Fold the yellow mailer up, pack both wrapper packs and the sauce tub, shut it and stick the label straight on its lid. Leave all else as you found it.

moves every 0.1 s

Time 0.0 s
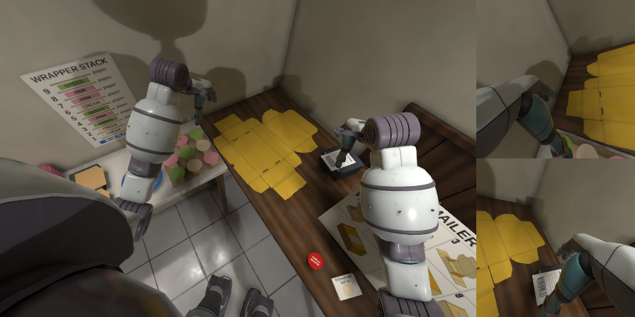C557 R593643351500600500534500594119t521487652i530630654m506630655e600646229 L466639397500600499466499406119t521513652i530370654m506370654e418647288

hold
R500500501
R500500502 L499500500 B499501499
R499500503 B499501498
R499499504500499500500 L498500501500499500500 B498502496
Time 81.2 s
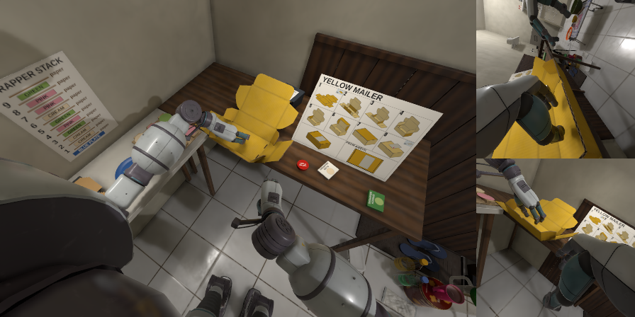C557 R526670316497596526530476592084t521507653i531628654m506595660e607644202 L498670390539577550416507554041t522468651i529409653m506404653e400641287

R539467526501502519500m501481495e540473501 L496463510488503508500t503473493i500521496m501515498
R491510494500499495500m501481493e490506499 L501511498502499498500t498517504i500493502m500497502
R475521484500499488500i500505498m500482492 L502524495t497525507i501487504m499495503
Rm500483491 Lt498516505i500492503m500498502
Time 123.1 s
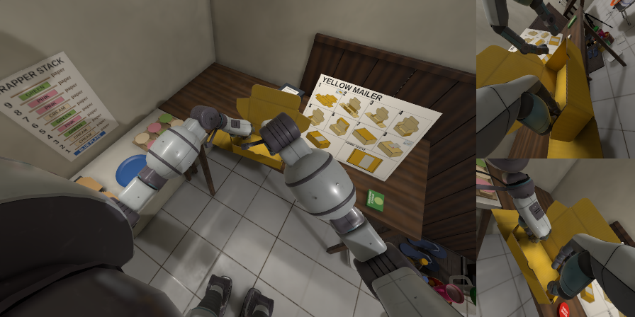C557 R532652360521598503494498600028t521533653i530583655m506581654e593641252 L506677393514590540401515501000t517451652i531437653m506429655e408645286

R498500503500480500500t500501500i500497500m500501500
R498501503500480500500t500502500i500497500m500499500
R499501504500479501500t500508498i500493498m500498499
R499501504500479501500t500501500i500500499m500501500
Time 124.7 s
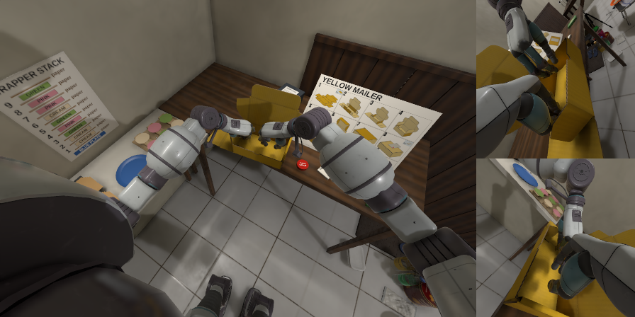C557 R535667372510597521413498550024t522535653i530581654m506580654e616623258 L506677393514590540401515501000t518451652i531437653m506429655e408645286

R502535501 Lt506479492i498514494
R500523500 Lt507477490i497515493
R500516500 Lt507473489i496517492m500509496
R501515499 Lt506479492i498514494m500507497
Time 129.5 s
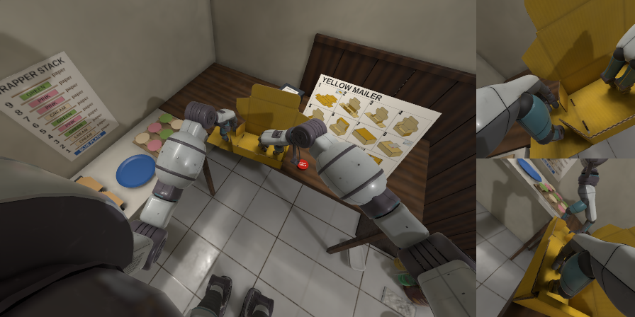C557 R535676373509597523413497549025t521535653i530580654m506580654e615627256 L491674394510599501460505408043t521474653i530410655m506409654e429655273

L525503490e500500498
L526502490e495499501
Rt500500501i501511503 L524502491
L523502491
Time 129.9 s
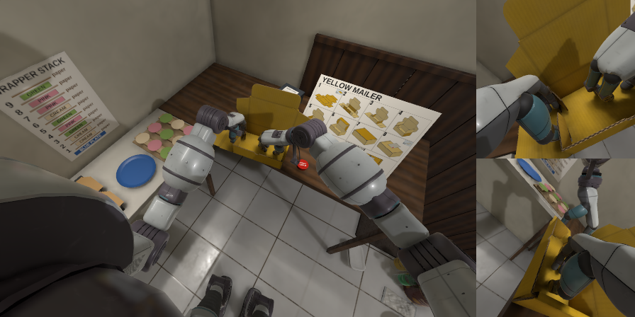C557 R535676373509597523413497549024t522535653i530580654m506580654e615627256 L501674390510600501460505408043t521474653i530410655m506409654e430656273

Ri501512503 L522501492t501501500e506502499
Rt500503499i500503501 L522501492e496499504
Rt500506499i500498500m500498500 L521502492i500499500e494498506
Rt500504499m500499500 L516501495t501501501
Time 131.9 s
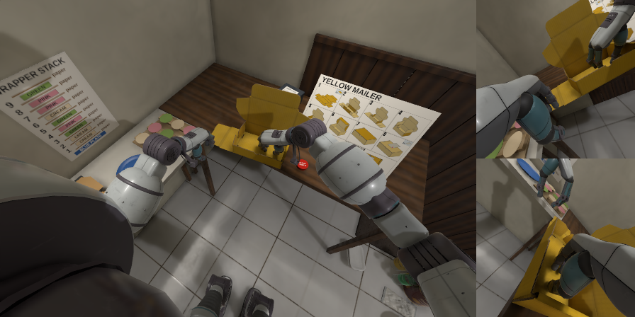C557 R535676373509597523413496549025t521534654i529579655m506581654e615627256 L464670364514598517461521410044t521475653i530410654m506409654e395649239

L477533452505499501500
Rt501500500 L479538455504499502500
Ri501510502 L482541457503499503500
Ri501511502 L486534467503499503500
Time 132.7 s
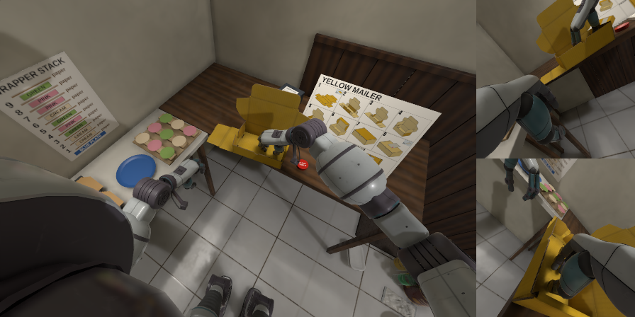C557 R535676373509597523413496549025t522534653i530580655m506581654e615627256 L455687344510597524461526412045t521475653i530410654m506409654e392640205

Rt500501499i500511501
Rt499501500 L500501501
R501511500 L500502502
L500502503
Ri501510503
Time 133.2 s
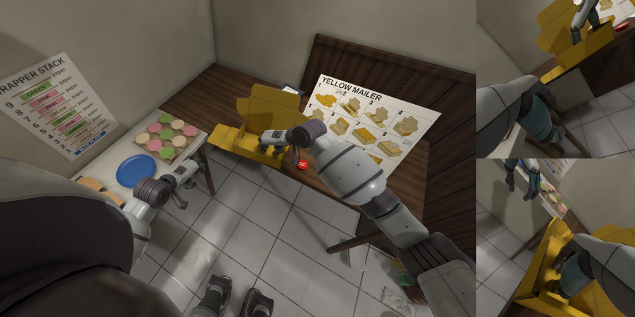C557 R535676373509597523413497549025t522536653i530581654m506581654e615627256 L455687344510597524461526411045t521475653i530409655m506409654e392640205

L500501502
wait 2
Li500490500m500490500
Li500481501m500483502
Ri501511503 Li500481500m500481502
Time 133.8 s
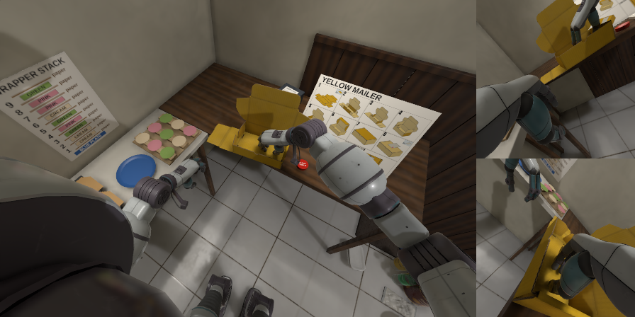C557 R535676373509597523413496549025t521535653i530580654m506581654e615627256 L455687344510597524461526411054t521475653i530400655m506400655e392640206

Li502481499m501481501
Li503481497m501480499
Li503481496m501480498
Li502481495m500480497
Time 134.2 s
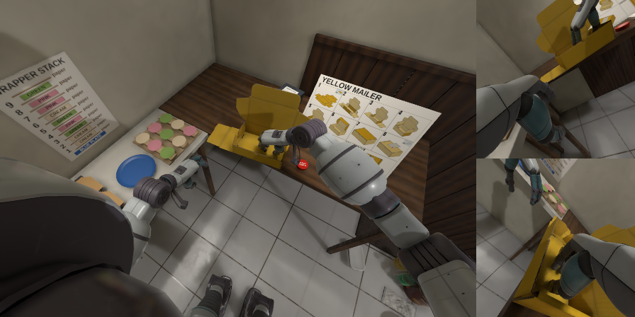C557 R535676373509597523413496549025t521535653i530580655m506581654e615627256 L455687344510597524461526411080t521475653i532375653m507375655e392640206

Ri501512502 Li502481494m500480496
Li502482492m500481494
Li502482491m500481493
Li501485491m500481492
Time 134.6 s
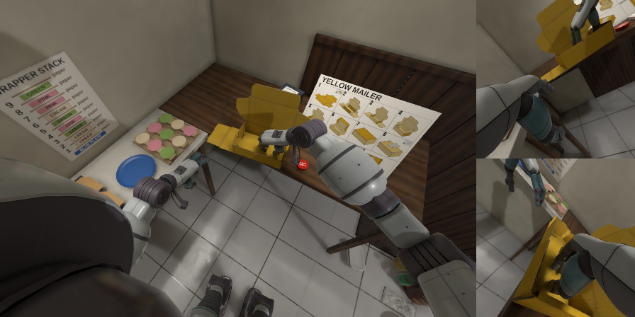C557 R535676373509597523413496549025t521535653i530580654m506581654e615627256 L455687344510597524461526411104t521475653i535351644m507350649e391640206

Li501486490m500482490
Li501490492m500484490
Li501488490m500492496
Li501489489m500492496
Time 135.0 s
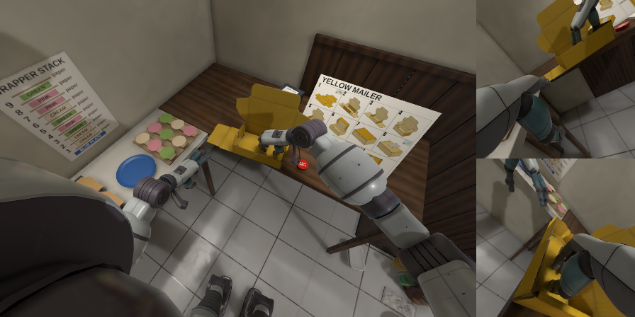C557 R535676373509597523413496549025t521535653i530580654m506581654e615627256 L455687344510597524461526411119t521475653i536335632m507329638e391640206

Li501491490m500494497
Li501492491m500493496
Lm500494496
Ri501513502 Lm500494496
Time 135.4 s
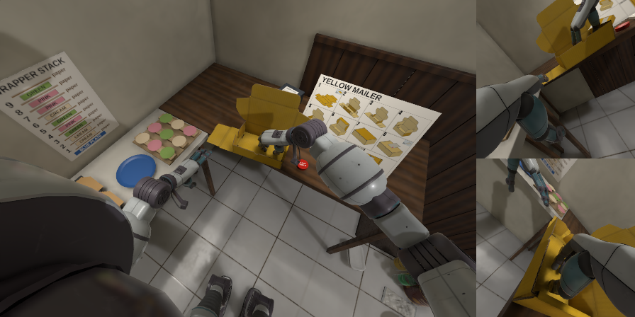C557 R535676373509597523413496549025t521535653i530580654m506581654e615627256 L455687344510597524461526411119t521475653i537323620m507321634e391640206

Lm500495496
Lm500495497
Ri501512503 Lm500496497
Lm500496497
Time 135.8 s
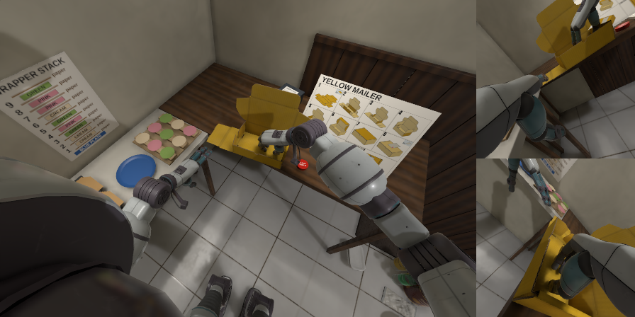C557 R535676373509597523413496549025t521535653i530581654m506581654e615627256 L455687344510597524461526411119t521475653i537323620m506314629e391640206

Lm500496496
Lm500497497
hold
L501504502
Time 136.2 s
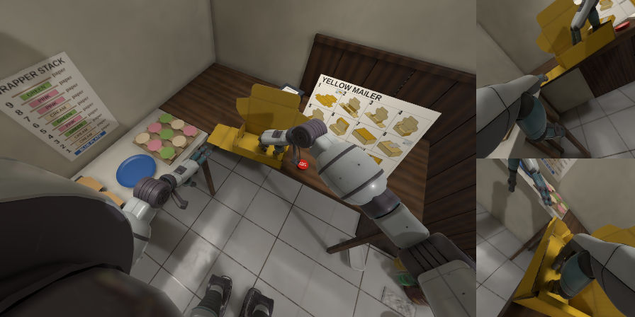C557 R535676373509597523413496549025t521535653i530581655m506581654e615627256 L455687344510597524461526411119t521475653i537323620m506310626e391640206

L509520505
L518536509
L523538515
L523527521
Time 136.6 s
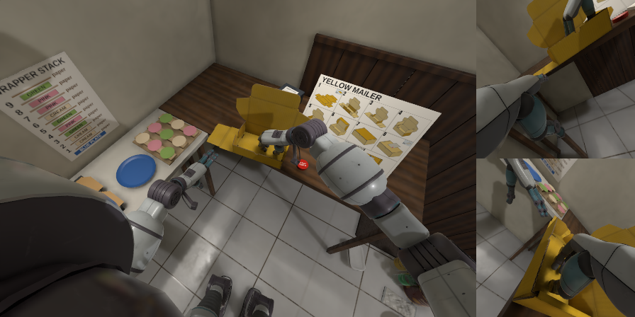C557 R535676373509597523413496549025t521535653i530581655m506581654e615627256 L461699348510597524461526411119t521475653i537323620m506310626e398645209

L519513525e521516522
L515503524e516513522
Ri500513502 L508493518e508508516
L503487512500501500500e499503512
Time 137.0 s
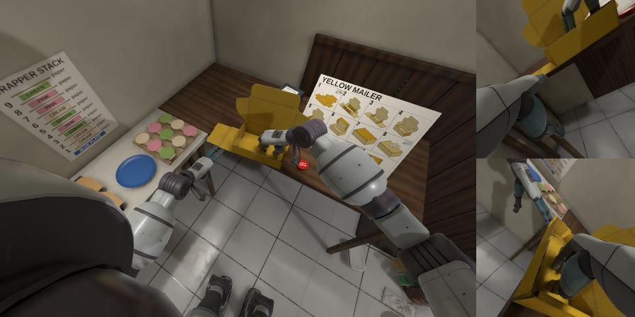C557 R535676373509597523413496549025t521535653i530580655m506581654e615627255 L467699356510597524461526411119t521475653i537323620m506311626e404650216

L494481510500504500500e480495515
L488476512500508500500
L488471513500511500500i500498497
Ri501510502 L495469512500514499500i500495494
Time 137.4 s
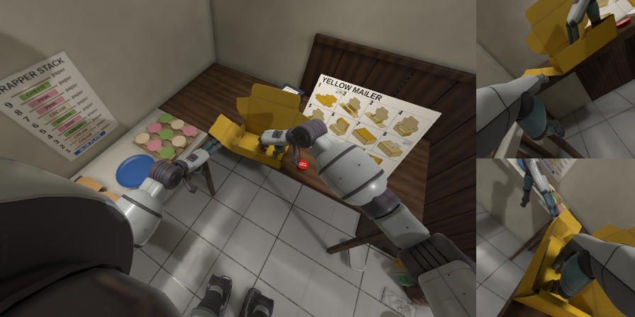C557 R535676373509597523413496549026t521535653i529582655m506581654e615627255 L463689360512597522451525416119t521475653i537325622m506310626e392646225

L504470510500516499500i501493491
L512473507500517499500i501492489
Ri502510502 L518482501499514499500i502494491
L520491498499510499500i503498497
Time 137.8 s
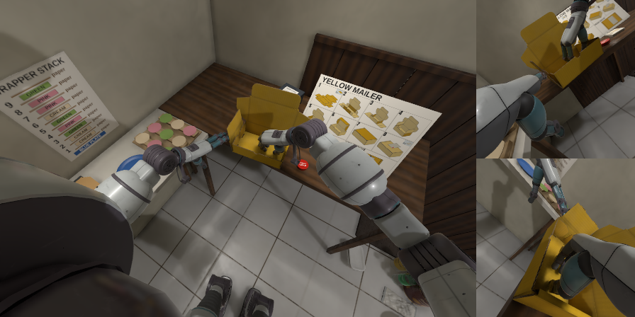C557 R535676373509597523413496549025t521535653i530582655m506581654e615627255 L469680361516597519436525428119t521475653i537318612m506310626e376637241

L514498497500506499500i503503505
L503500498500502499500i504506509
L481502495500495500500i505507510e498498480
L462505489500490500500i506512513e498497460
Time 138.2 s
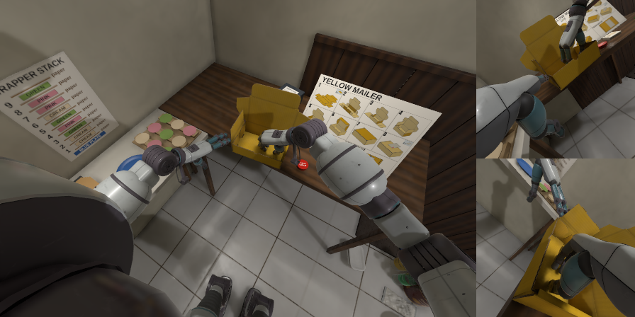C557 R535676373509597523413496549025t521535653i530582655m506581654e615627255 L466680359517597520437526426119t521475653i540323620m507310626e375636241

Ri501509502 L457511476500488500500i503506506e499494445
L464516468500490501500i500496494
Ri501509502 L480512476500494501500i497493493
Ri501509503 L492506491500497501500i496494493
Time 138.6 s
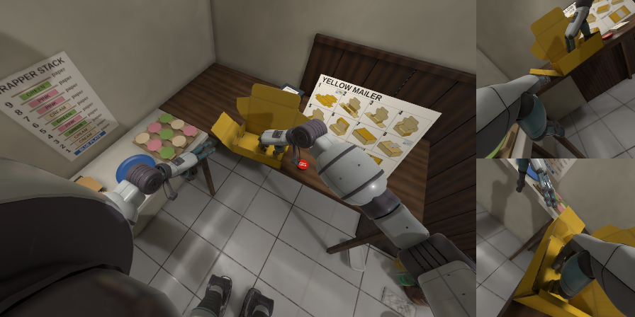C557 R535676374509597523413496549026t521535653i530582655m506581654e615627256 L454683350515596522446526420119t521474653i540326624m506310626e374633221

Li498494493
Ri501508502 Li499494493
hold
Lt500517501i496514514m499514513
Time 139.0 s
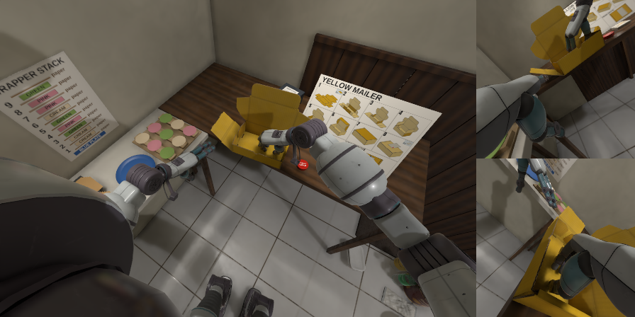C557 R535676373509597523413496549025t521535653i530581655m506581654e615627255 L454684350514597522447526420119t521476653i538321618m506311626e375634220

Lt499523500i495511512m499516515
Lt499518499i495514513m499516514
Ri502508502 Lt502505501i497516512m499518513
Lt503505501i499516511m498518511
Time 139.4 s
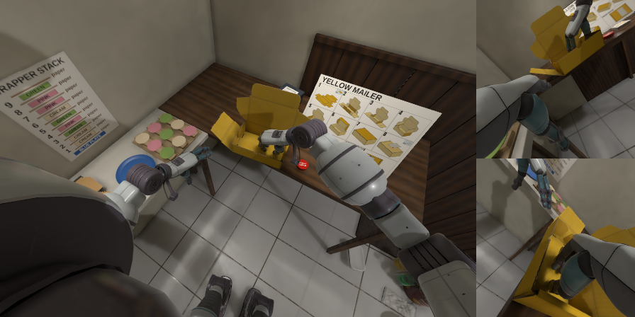C557 R535676373509597523413496549025t521535653i530581655m506581654e615627255 L454684350514597522447526420119t522496655i532346642m505334646e375634220

Lt503505501i499517510m496519510
Lt498504499i499518509m499520509
Ri501508501 Lt496504498i499514506m502520507
Lt496505497m503520506
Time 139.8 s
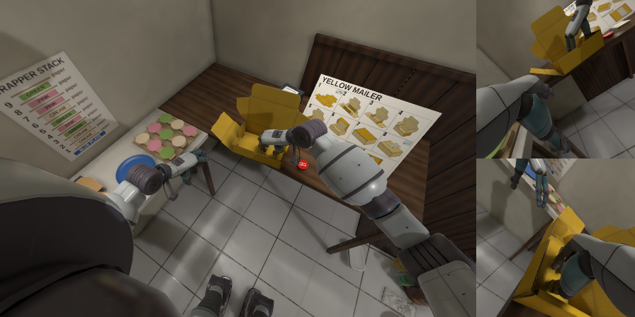C557 R535676373509597523413496549025t521535653i530581655m506581654e615627255 L454684350514597522447526420116t520501654i531369653m504360657e375634220

Lt498506498i500506502m502520505
Lt500501499i500506501m501521503
Lt501494500i500506501m501521502
Lt502491501i500506501m501521501
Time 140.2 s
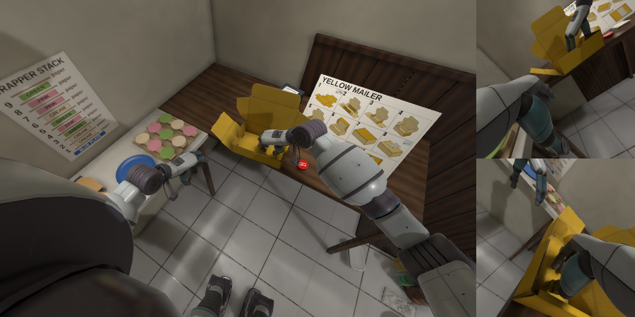C557 R535676373509597523413496549025t521535653i530581654m506581654e615627255 L454684350514597522447526420098t520500653i530376655m506386661e375634220

Lt502489500i499504500m500496497
Ri501507502 Li500508501m499507498
Li500507501m499520498
Li500508500m499520498
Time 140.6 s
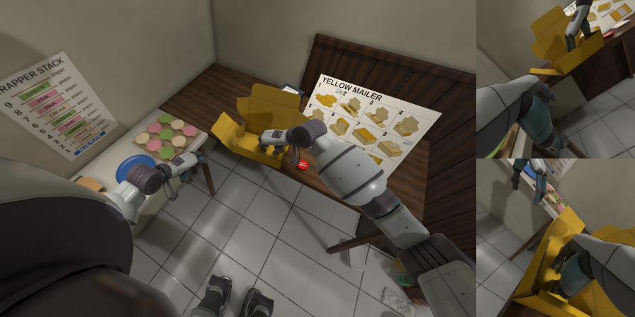C557 R535676373509597523413496549025t521535653i530581655m506581654e615627255 L454684350514597522447526420077t522491653i530385656m505403660e375634220

Lm501519496
Ri501507502 Li500505499m501519494
Li500505499m501518494
Lm501518492
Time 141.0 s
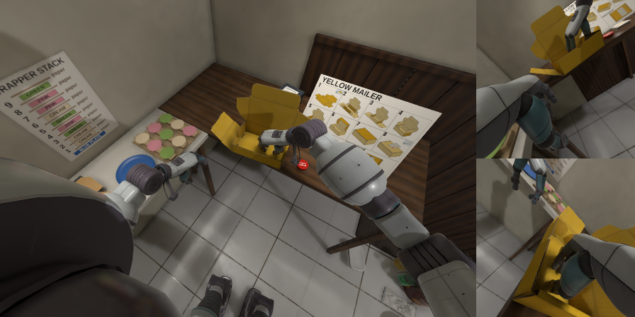C557 R535676373509597523413496549025t521535653i530581655m506581654e615627255 L454684350514597522447526420062t522491653i530392654m506425653e375634220

Lm501517491
Lm500516490
Ri501506502 Lm500515489
Lm500514488
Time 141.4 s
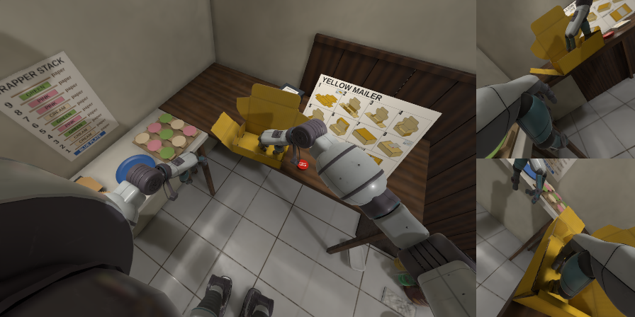C557 R535676373509597523413496549025t521535653i530581655m506581654e615627255 L454684350514597522447526420051t522491653i530394654m507446639e375634220

Lm500513488
Lm500512487
L498492510498501498500m501511486
R501513499 L493478527494504493500m501510486
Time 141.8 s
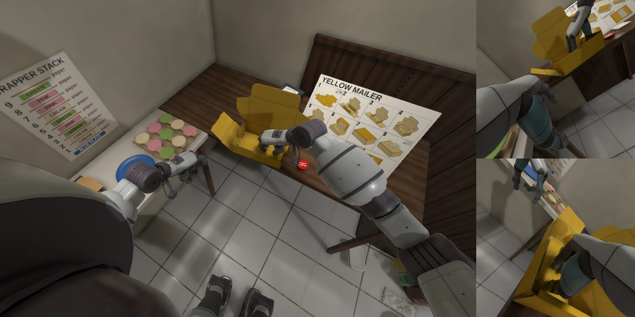C557 R535676373509597523413496549025t521535653i530581655m506581654e614627256 L454682352516597520446526420043t522491653i530394654m507462622e374633222

L490467544490506490500m500507487e459474567
L490465552488507488500m500504490
Ri501506501 L495469553486507488500m500501492
L498473553485507488500m500500494e487478576
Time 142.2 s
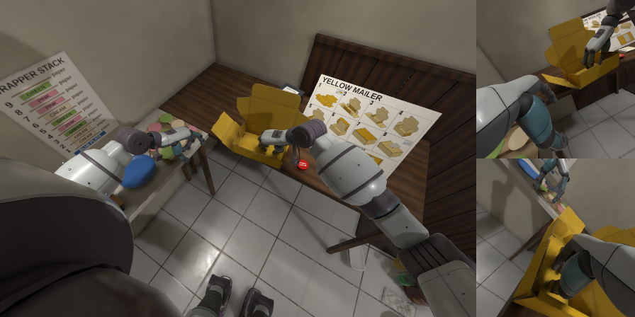C557 R535676373509597523413496549025t521535653i530580655m506581654e615627255 L452669370532595502442521421041t521491653i530394654m508467609e360623250

L503480552485508489500m500499494e503490571
L507488549485508489500m500499494
L510497546485507491500m500498495
L514506543485507492500m500498495e539514556
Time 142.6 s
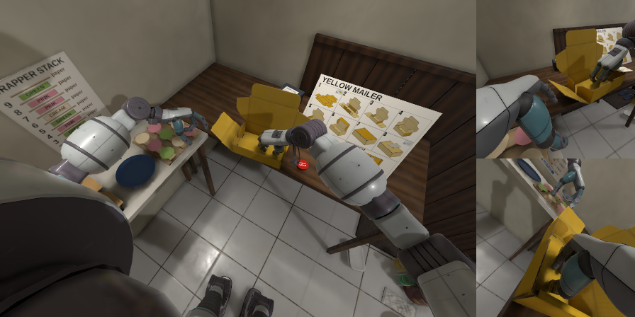C557 R535676373509597523413496549025t521535653i530580654m506581654e615627255 L455664388544587478437513424041t522491653i530394654m508465601e365621277

Ri501507502 L518516539484508493500m500498495e548517555
L524526536483509494500m500498495
L528528531484508496500m500498495
L535513516489506498500m500497495
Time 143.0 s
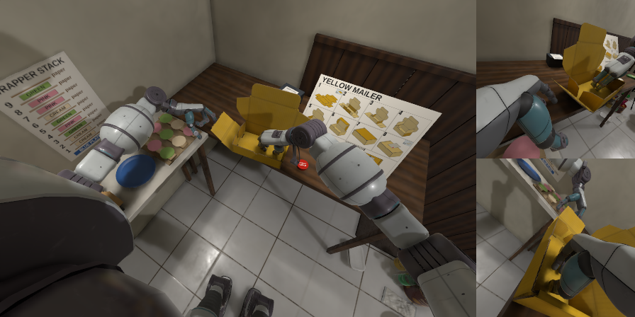C557 R535676373509597523413496549025t521535653i530580654m506581654e614627255 L465673399547575454429502430043t521491653i530394654m508462595e385626299

L537495501495503500500m500497495
L530480493m500497495
Ri501508502 L523475493502500503500m500497495
L520471498505499505500m500497495
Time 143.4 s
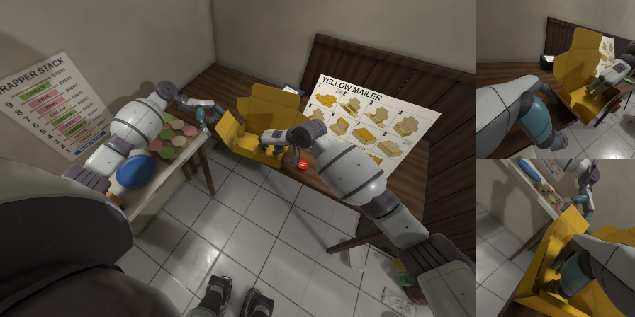C557 R535676374509597523413496549025t521535653i530581655m506581654e615627256 L477664397544576453427499431045t521491653i530394654m508458588e390626304

L523472500508500508500m500497496
L526479499512500510500i500499501m500496496
L529488496515500510500m500496496
L529497491517499507500i499498501m500496496
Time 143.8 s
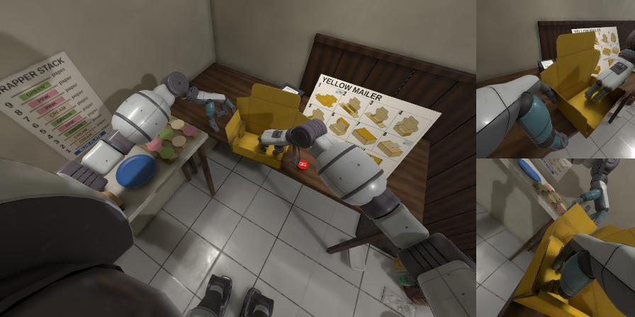C557 R535676373509597523413496549025t521535653i530581655m506581654e614627256 L487657397533588467427502431048t521491653i530393655m508453582e388624305

L524502487518498503500m500496497
L511506477517495497500
Ri502507502 L499508470515492493500i501500499
L494510469513490491500i502500498
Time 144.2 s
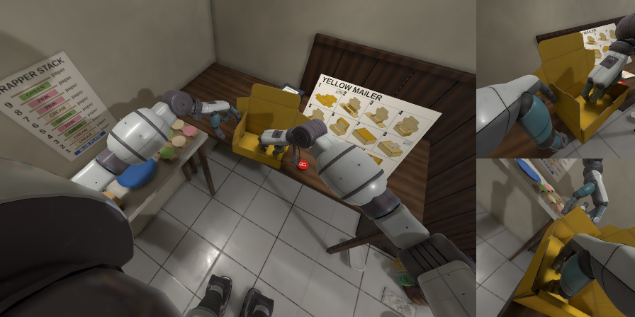C557 R535676373508597523413496549025t521535653i530581655m506581654e615627255 L490659388538592491434520428050t521491653i529392655m507450580e382628292

L497509474512488492500i503499498
L502508481511485493500i504501498
L506507487510483494500i503502500
Ri501508502 L507507491509482496500i502504502
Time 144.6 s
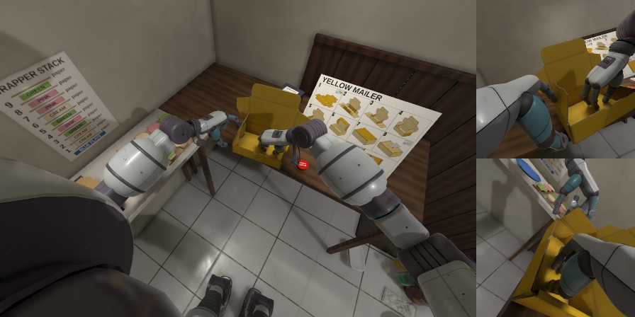C557 R535676373508597523413496549025t521535653i530580655m506581654e615627255 L491661382546588514453537420050t521491653i532393653m507450580e382638269

L507506493508482497500i499508502e552541442
L507506494507481499500i498508502e565541442
L508506495505480500500i496507502e575537444
L507505496503479501500i496501501e575529451
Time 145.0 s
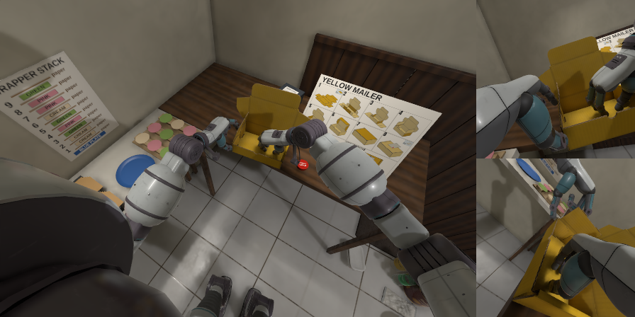C557 R535676373509597523413496549025t521535653i530581655m506581654e615627255 L494662380542585533476546414046t521491653i528399656m507450580e405653247

L506504497502481502500i498495500e563519462
L504504499501487502500i501489498e538509479
Li504492497e516503492
Li507492497
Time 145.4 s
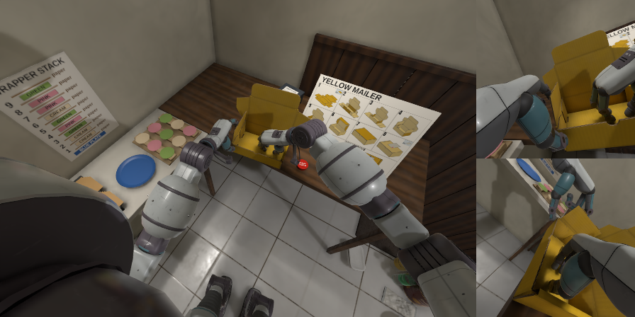C557 R535676374509597523413496549025t521535653i530581655m506581654e614627256 L495662380535585540488547412051t522491653i529390654m507450580e421658237

Li508495497
Li506499499
Li501505502
Li495508503
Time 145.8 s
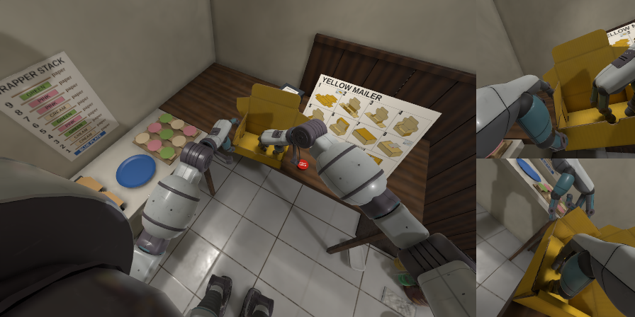C557 R535676374509597523413496549025t521535653i530581655m506581654e615627256 L495663380535585540488547412051t521491653i535389653m507450580e422658237

Li491508502
R501513499 L501502501501499501500i492508502
R501515499 L505501500506495503500i493508501e517503486
R501517499 L510501498511492505500i497505501e531504476
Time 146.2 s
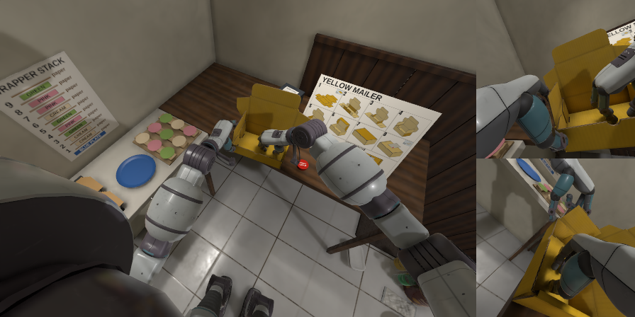C557 R535676374508597523413496549025t521535653i530580654m506581654e615627255 L496663379531583546490551414047t521491653i524398656m507450580e425658235

L515501497513491508500i502500500e538504474
L517500498512494511500i508494498e529502483
Rt501500500 L517499500507503512500t501498501i508492498e491499507
R501517499 L514500502502511511500t504495501i508492497e458496530
